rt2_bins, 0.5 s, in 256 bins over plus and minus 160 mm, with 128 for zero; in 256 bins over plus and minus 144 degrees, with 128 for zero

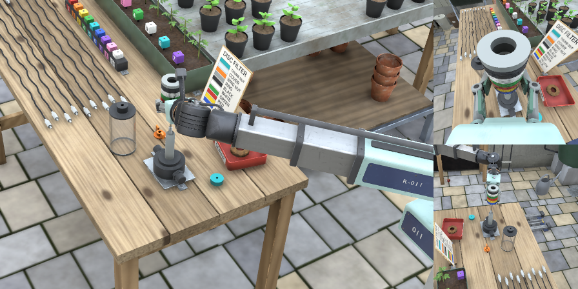R 520 -647 247, -22 -85 -47, -97 26 0, 54. Base. Camera 1253 625 1421, -43 -61 -67, -85 52 7

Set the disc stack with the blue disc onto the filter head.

0 129 128 111 128 128 128 138 128 128 128
